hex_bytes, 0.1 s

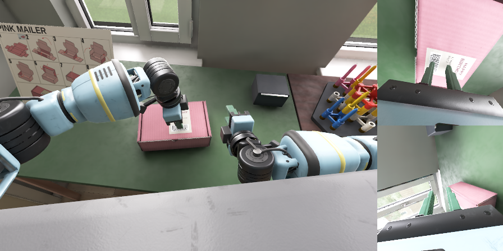R 123 450 324, -8 38 92, 4 93 -37, 30. L -31 513 342, 17 98 5, -9 -4 99, 28. Base. Head -6 58. Camera 605, 0 85 53, 100 0 0

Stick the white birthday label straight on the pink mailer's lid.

800800800800800800BA28067FB826800800800BF5800800800800800
